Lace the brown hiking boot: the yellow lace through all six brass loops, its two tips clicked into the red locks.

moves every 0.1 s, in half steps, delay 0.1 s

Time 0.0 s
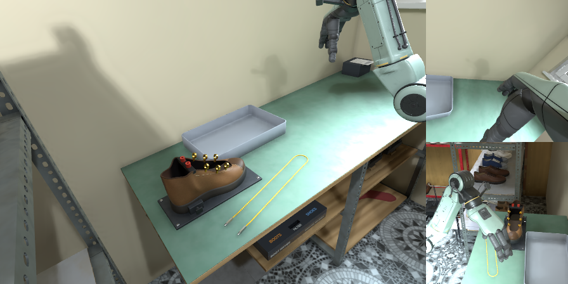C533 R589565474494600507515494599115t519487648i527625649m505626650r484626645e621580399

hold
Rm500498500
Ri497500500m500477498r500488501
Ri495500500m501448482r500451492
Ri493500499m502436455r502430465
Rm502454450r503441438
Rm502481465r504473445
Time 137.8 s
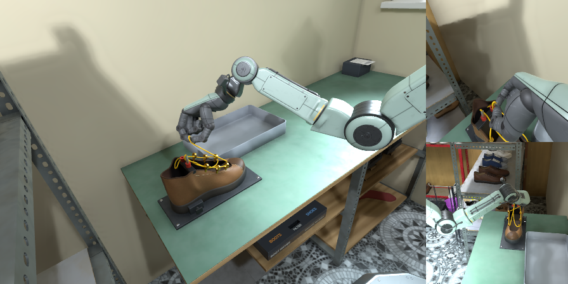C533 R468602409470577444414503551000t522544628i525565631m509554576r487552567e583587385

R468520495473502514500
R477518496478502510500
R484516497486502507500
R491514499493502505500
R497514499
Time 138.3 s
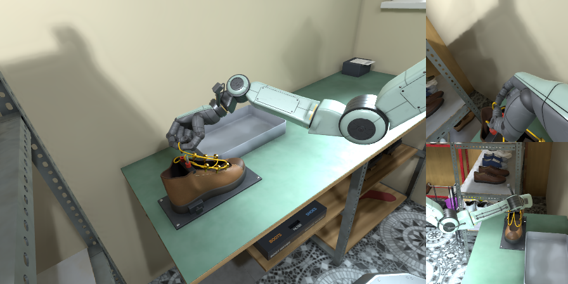C533 R460606406462558428413505550000t522544628i526565631m509554576r487552567e581585388

hold
R502504499500500500500
hold
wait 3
R500502500
R501506497
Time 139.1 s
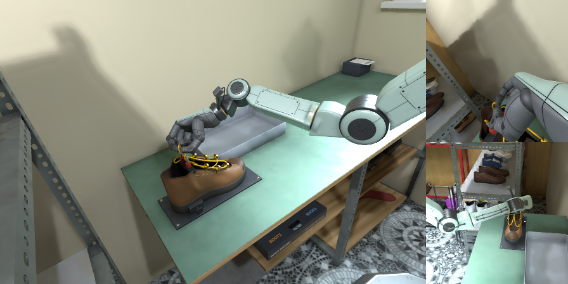C533 R460608406461557428414505550000t522544628i526565631m509554576r487552567e581585388

R501508497498498501500
R500508500
R501506502500500500500
R500506500
R499506498
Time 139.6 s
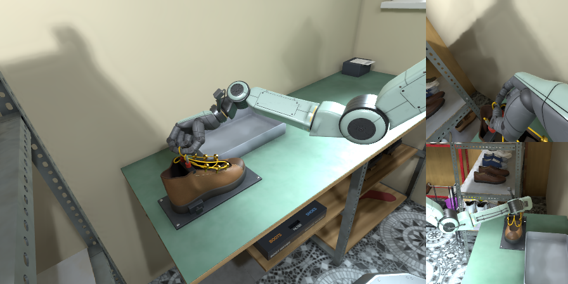C533 R460610406462557427413505549000t522544628i526565631m509554576r487552567e581585388

hold
hold
hold
hold
R499508498t502509496i501490495
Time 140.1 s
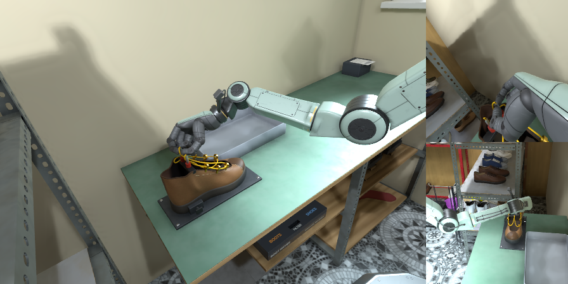C533 R460610406462557427413505550000t522544628i526565631m509554576r487552567e581585388

R499512498t502512494i501488493
R499514498
R499516498
R497518497
R497518497
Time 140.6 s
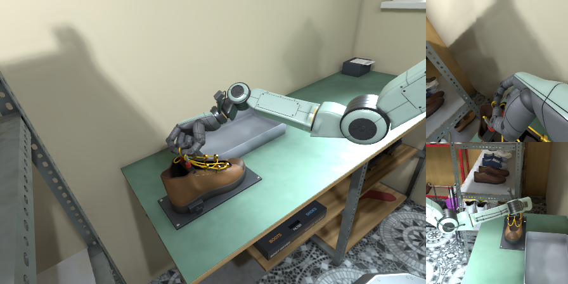C533 R460611406461557427413505550000t523545627i530563631m509554576r487552567e581585388

hold
hold
hold
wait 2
R497510499
R497508499
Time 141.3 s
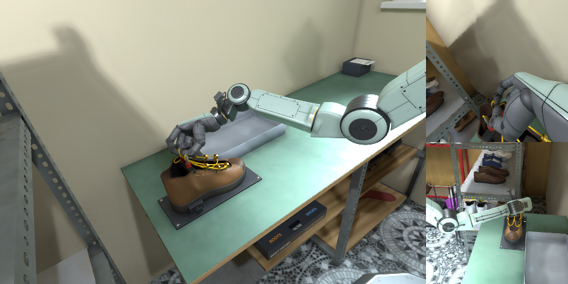C533 R460611406461557427413505550000t523545627i530564631m509554576r487552567e581585388

R500504500
R500500500500500500500
hold
hold
hold
hold
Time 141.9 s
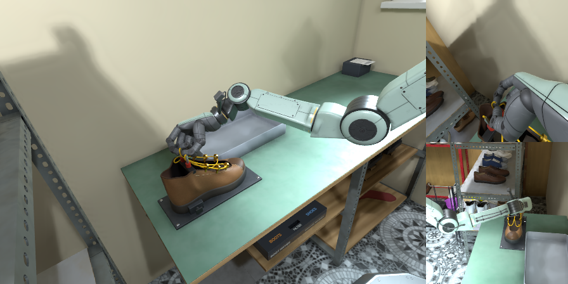C533 R460611406461557427413505550000t522545627i530564631m509554576r487552567e582585388

hold
R497502499t501510496i497490494r500500501
Rt501503499i496499497m500499505r500498505
Rt500496501i495507499m500500507r500497509
Rt500493502i497510500m500498510r500500508
Rt500493502i498509500m499499509r500499507
R500500500m499500506
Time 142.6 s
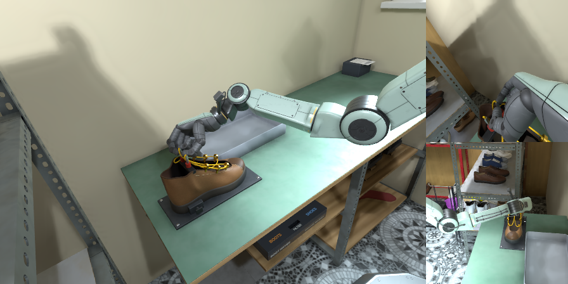C533 R460611406461557427413505550001t522542628i524570630m509553584r487549576e582585388

Rt500499500i500501500
hold
R500494500498500501500
R499488498494500502500
R501482497492500503500
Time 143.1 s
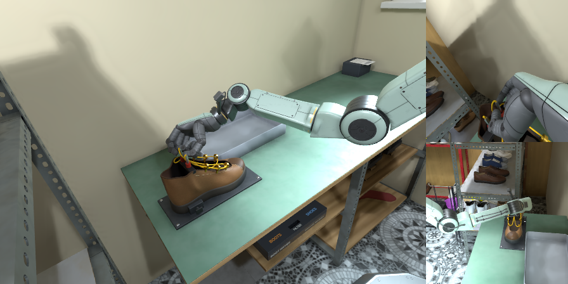C533 R460611406461556427413505550007t522538629i524575631m508552589r487548579e582585388

R501478497493500505500
R501480497495500504500
R501486497494500502500
R499492498
hold
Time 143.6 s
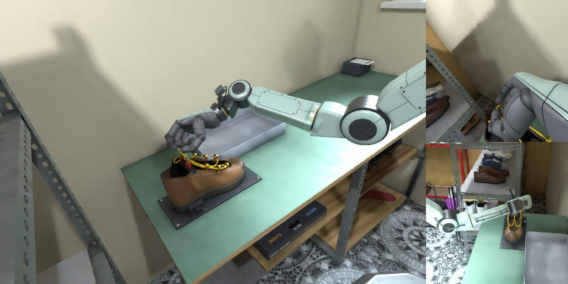C533 R460606405460551424413505549007t522538629i524575631m508552590r487548579e582585388

hold
hold
hold
hold
R498498505t500501500
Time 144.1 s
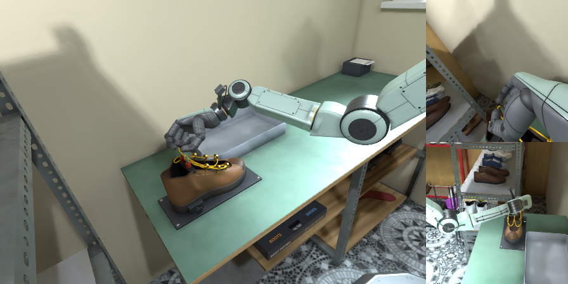C533 R460605405460550424413505549007t522538629i524575631m508552590r487548579e582585388

R497496510t500505500i500496500
R498498507i500495500
R501502502i500495500
R500502500t500502500i501495500
R500502500t500502500i501495500
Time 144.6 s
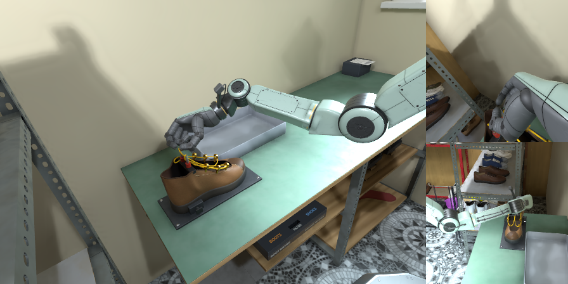C533 R459605406460550423413505549000t522543629i524571631m508552589r487548579e581584389

Rt500503500i501495500
Rt500504500i500495500
Rt500504500i500495500
R500502500t500504500i500495499
R502504499t500505499i501495498
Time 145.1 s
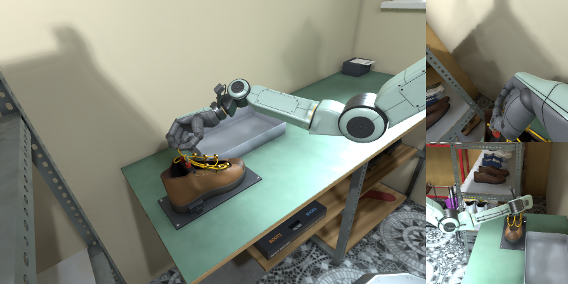C533 R459605406460550424413505549000t522546629i525564631m508552590r487548579e581584389

R502506499t500504497i501495497
R501508497t500504497m500500498r500500498
R503510497m500500497
Rt500505498r500500498
Rm500500498
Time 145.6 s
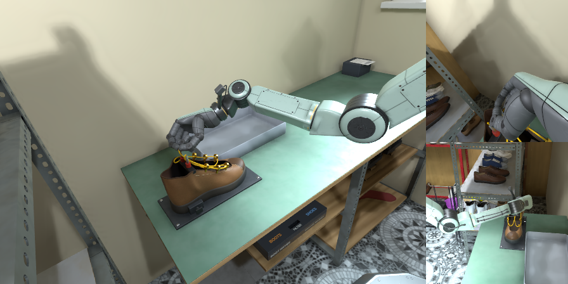C533 R460606406460550424413505549000t523546629i525563631m508552588r487548578e582585389

Rr500500499
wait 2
R500512500
R499514498
R499518498i501495498
R499520498
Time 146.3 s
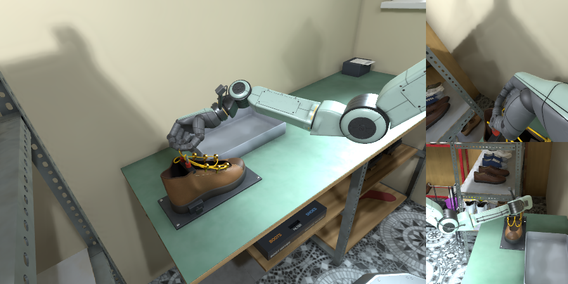C533 R460606406459550424413505549000t523546629i525563631m508552586r487548577e582585389

Rt500506497i501494497m500500499r500501499
Rt500507497
Ri501493497m500500498
Rt500508497i501493497r500500499
hold
